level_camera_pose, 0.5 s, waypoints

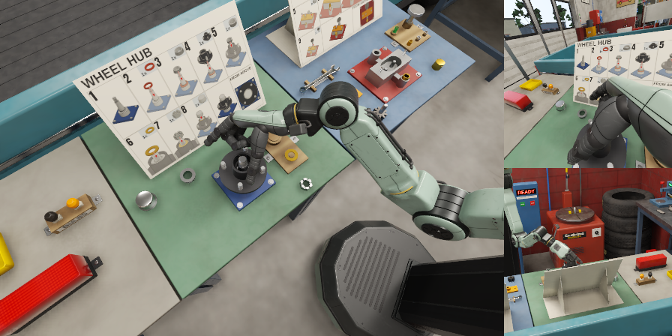R -44 560 263, -49 71 -50, -72 0 70, 83, tips 19 -13 147, 22 125 149, 7 53 96, -13 48 80. Camera 709, 1 92 39, 100 -1 0
R489640316451571450428500570083t500500500i500500500m500500500r500500500

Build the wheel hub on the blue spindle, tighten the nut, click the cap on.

R481640317451571450428500570066t500513501i497492502m501500494
